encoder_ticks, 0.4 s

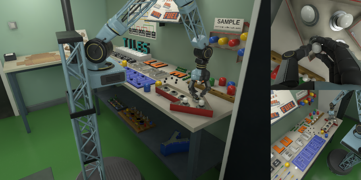R joints 34 43 18 112 -25 29 -137, 633 -205 77, 0 0 -100, -74 67 1, 26, tips 0 -23 175, 30 10 174, 0 26 179, -30 10 174. Torso joints 700. Camera -162 -1074 630, 34 84 -42, 92 -39 -4
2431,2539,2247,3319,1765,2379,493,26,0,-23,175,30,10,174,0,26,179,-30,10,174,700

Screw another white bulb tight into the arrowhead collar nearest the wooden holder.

2323,2521,2112,3327,1953,2348,932,11,0,-1,166,30,9,174,0,6,173,-30,9,174,700
